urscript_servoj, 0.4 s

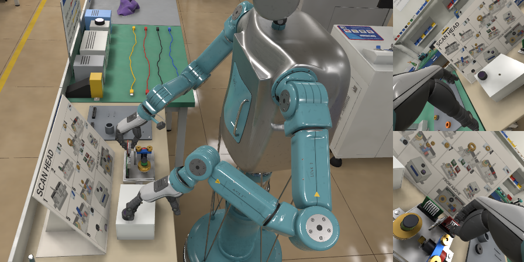R joints 32 16 -52 103 1 -86 56, 468 -70 874, 0 0 -100, 100 -4 0, 6, tips 17 36 124, 21 57 126, 5 58 125. L joints 9 59 -10 131 40 -77 37, 414 317 987, 1 0 -100, -100 6 -1, 96, tips 15 12 123, 21 -106 124, 4 -107 125. Torso joints 372. Base. Camera 479 917 1775, -19 -74 -64, -98 17 9
servoj([0.5513, 0.2772, -0.9107, 1.7965, 0.0127, -1.4926, 0.9715]) # right
rq_move(240) # right
set_thumb([0.017, 0.036, 0.124]) # right
set_index([0.021, 0.057, 0.126]) # right
set_middle([0.005, 0.058, 0.125]) # right
servoj([0.1533, 1.0279, -0.1719, 2.2908, 0.7041, -1.3356, 0.6475]) # left
rq_move(0) # left
set_thumb([0.015, 0.012, 0.123]) # left
set_index([0.021, -0.106, 0.124]) # left
set_middle([0.004, -0.107, 0.125]) # left
set_torso([0.372])
set_base([0.000, 0.000, 0.0000])

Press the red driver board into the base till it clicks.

servoj([0.5411, 0.2724, -0.9162, 1.7577, 0.0011, -1.4518, 0.9768]) # right
rq_move(255) # right
set_thumb([0.025, 0.087, 0.088]) # right
set_index([0.019, 0.020, 0.102]) # right
set_middle([0.005, 0.040, 0.115]) # right
servoj([0.1607, 1.0248, -0.1769, 2.2845, 0.7049, -1.3369, 0.6441]) # left
set_base([0.000, 0.000, -0.0004])
